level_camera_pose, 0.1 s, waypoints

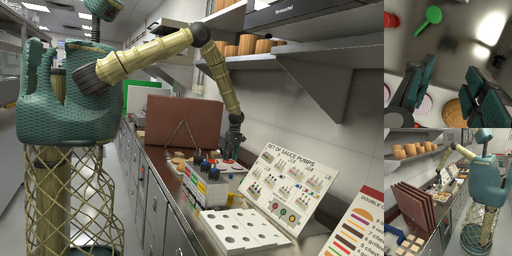R 261 403 1353, -1 100 0, -93 -1 -37, 47. Base. Camera 544, 2 19 98, 99 -11 0
R565601588499600500407499463047 B500500500

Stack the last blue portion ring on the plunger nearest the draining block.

R572612602499600501410500457047
